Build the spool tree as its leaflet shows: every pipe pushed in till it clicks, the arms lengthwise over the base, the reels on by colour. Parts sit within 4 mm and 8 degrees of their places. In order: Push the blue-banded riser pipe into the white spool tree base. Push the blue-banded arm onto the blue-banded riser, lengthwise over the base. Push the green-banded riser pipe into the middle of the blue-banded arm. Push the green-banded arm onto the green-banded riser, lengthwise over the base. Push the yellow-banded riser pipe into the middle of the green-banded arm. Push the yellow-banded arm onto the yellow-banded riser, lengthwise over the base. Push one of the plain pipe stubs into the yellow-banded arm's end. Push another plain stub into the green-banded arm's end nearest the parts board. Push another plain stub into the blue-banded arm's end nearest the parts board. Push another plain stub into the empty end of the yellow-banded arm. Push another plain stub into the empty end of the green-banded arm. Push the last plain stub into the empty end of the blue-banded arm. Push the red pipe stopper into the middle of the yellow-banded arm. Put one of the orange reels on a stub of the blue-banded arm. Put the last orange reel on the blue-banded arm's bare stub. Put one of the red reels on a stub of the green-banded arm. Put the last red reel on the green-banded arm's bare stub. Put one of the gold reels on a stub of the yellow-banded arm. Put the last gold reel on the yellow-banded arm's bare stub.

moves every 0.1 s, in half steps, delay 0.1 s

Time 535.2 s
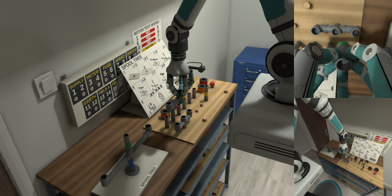C530 R518635492500600501400500493021t500483646i518495646m511515647r489515647l484495646e563494443

R430476423499498501500
R429476424
R429474424
R429474424i472506482m482478482l522507486
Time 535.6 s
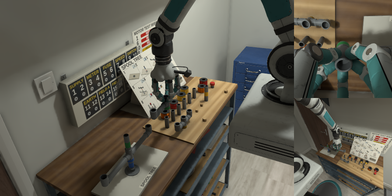C530 R502630475500600501400500492021t500483646i518495646m511515647r489515647l484495646e560493435

R429476424499498501500
R429476424
R430476423
R430474423
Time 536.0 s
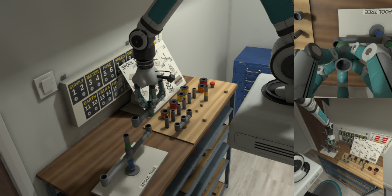C530 R486625458500600501400500491021t500483646i517494646m511515647r489515647l484495646e555493429

R431474427
R438478435499498501500
R449482443m482478481r519479482
R464486459
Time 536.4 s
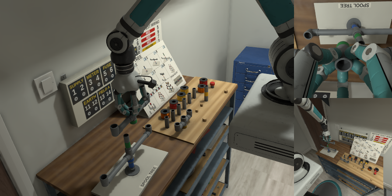C530 R470620440500600500400500491021t500483646i517494646m511515647r489515647l484495646e550496424

R481490477
R495494491
R501496499
hold
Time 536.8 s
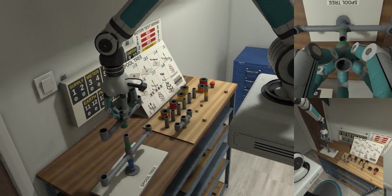C530 R467619437500600500400500491021t500483646i517494646m511515646r489515647l484495646e549496423

hold
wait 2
R506498503
hold
hold
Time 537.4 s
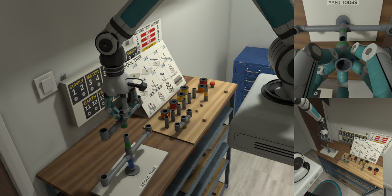C530 R467619437500600500400500491021t500483646i517494646m511515646r489515647l484495646e549496423

R504498502t500519488i473507481l521506487
R504506502499502501500
R506518503497502500500
R506530503497502500500
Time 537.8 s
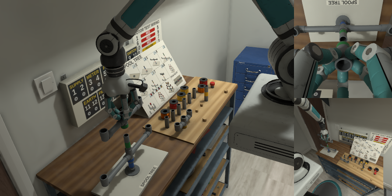C530 R467621438500600499400500491020t500483646i517494646m511515646r489515647l484495646e548497423

R503536503
R504530502
R504522502
R504514502
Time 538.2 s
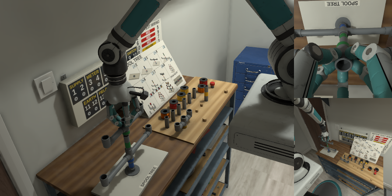C530 R467628438500600498400500492020t500483646i517494646m511515646r489515647l484495646e544499424

R503510500
R503506500
hold
R503506500
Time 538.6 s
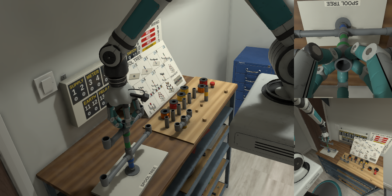C530 R467629438499600498400499492020t500483646i517494646m511515646r489515646l483494646e544499424

hold
R504504499
R503496500
R503482500
R503464500
R504452499503498500500
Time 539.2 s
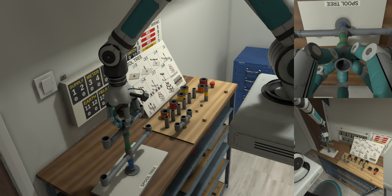C530 R467627438500600498400500492020t500483646i517494646m511515646r489515646l483494646e546498424

R504456499
R501468499501498499500
R500484500
hold
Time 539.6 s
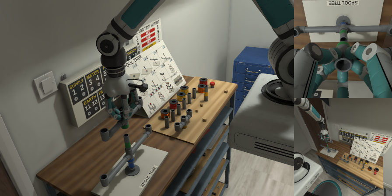C530 R467619438500600500400500491020t500483646i517494646m511515646r489515646l483494646e549496423

hold
hold
R504512502500502503500
R504526502
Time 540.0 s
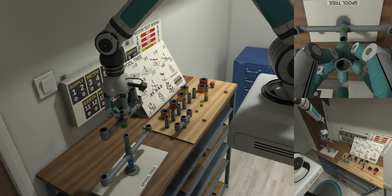C530 R467619438500600500400500491020t500483646i517494646m511515646r489515646l483494646e548496423

R503534500
R503530500t500520488i473507482m481479482l520507488
R503516500
R506504500
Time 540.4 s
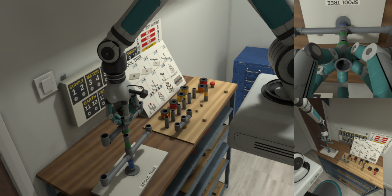C530 R467626438500600500400500492020t500483646i517494646m511515646r489515646l483495646e545498424

hold
hold
R501504501
R501510501
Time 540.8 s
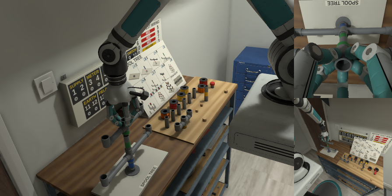C530 R467627438499600500400499492020t500483646i517494646m511515646r489515647l483495646e545499424

R501512501
R503510500
R503506500
hold
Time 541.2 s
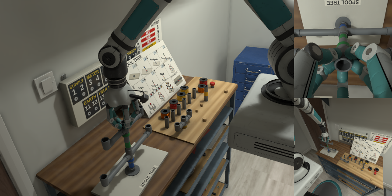C530 R467630438499600500400499492020t500483646i517494646m511515646r489515647l483495646e543500424

hold
hold
R504510502
R504524502
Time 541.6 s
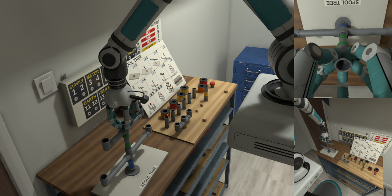C530 R467631438499600500400499492020t500483646i517494646m511515646r489515647l483495646e542500424

R503530500
R503526500
R506528500t500519489i474508483m484478483r517478482l524508483
hold
